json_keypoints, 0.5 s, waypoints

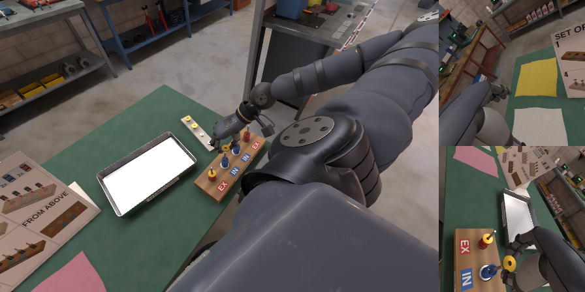R 307 -341 159, -1 0 -100, 62 79 -1, 22, tips 15 28 124, 24 65 125, 7 65 125, -10 43 56, -22 41 51. L 370 560 341, 0 0 -100, -82 -57 0, 96, tips 15 12 123, 21 -106 124, 4 -106 125, -13 -107 122, -28 -104 102. Base. Head -50 55. Camera 97 -55 674, 37 -44 -82, -77 -64 0
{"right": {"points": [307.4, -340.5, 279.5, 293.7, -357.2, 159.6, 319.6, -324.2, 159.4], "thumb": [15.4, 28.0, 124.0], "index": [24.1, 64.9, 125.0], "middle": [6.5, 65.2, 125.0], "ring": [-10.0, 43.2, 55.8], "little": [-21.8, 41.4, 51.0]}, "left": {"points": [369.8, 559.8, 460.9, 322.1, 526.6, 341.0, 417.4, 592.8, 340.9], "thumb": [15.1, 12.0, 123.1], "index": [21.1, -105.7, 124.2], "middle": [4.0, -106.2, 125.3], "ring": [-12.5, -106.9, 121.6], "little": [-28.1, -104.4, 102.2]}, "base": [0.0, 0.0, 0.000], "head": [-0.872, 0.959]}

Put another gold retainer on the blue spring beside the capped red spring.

{"right": {"points": [308.2, -341.3, 269.3, 298.8, -352.4, 149.4, 315.9, -330.6, 149.2], "thumb": [15.6, 36.9, 121.4], "index": [22.9, 61.5, 124.1], "middle": [6.3, 60.9, 123.6], "ring": [-10.1, 43.4, 55.4], "little": [-21.3, 40.6, 52.0]}, "left": {"points": [369.8, 560.5, 460.7, 322.2, 527.2, 340.7, 417.4, 593.4, 340.7]}, "base": [0.0, -0.1, 0.000]}
